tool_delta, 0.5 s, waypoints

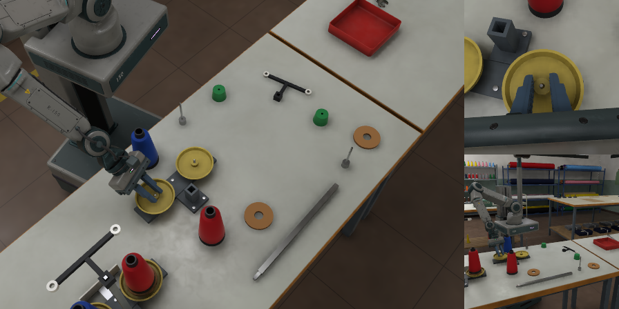R -203 1209 597, 60 75 -27, -42 1 -91, 20. Base. Camera 1264, 0 86 51, 100 0 0

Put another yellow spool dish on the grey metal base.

R491500511500500500480
